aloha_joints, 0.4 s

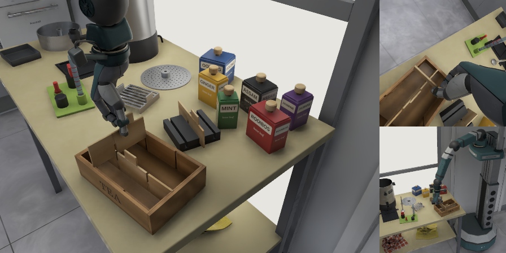R joints -26 89 63 24 5, 519 242 94, -52 -19 -83, 78 30 -56, 0, tips 28 38 124, 19 51 107, 7 44 68. Torso joints 935. Camera 37 368 473, 68 -39 -62, -50 -87 -1
[-0.450, 1.552, 1.107, 0.425, 0.090, 0.00, 0.028, 0.038, 0.124, 0.019, 0.051, 0.107, 0.007, 0.044, 0.068, 0.935]

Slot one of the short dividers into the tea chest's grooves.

[-0.450, 1.553, 1.106, 0.427, 0.091, 0.10, 0.015, 0.021, 0.124, 0.019, 0.051, 0.107, 0.007, 0.044, 0.068, 0.935]
